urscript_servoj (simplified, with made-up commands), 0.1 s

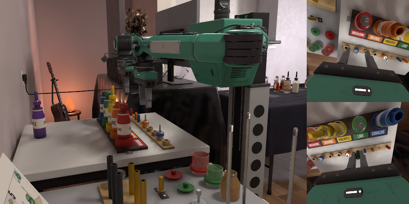R joints 91 26 -90 107 -89 90 -99, 521 -45 175, 0 1 -100, 0 -100 -1, 13. L joints 86 50 -86 116 88 -91 70, 514 216 162, 0 0 -100, 7 -100 0, 48. Torso joints 620. Base. Camera 824 1175 368, -33 -92 -20, -94 34 -1
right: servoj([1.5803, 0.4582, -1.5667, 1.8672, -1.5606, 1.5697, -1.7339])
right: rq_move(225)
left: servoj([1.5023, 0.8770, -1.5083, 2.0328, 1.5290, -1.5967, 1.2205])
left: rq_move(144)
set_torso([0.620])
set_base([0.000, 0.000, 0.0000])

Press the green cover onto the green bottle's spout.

right: servoj([1.6318, 0.4531, -1.5326, 1.7529, -1.5071, 1.6201, -1.8398])
right: rq_move(254)
left: servoj([1.4563, 0.9063, -1.5604, 2.1223, 1.4669, -1.5406, 1.2446])
set_base([0.000, 0.000, -0.0001])
